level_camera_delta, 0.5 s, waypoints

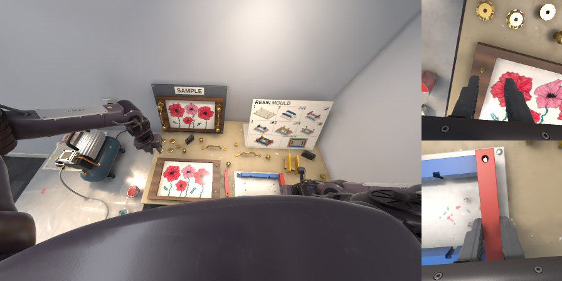R 372 736 153, 0 97 25, 100 1 -5, 19. L -283 646 326, 0 100 -1, 99 0 13, 30. Base. Camera 790, 0 86 52, 100 0 0

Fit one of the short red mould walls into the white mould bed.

R499516499500500500510 L500500500 B500500500
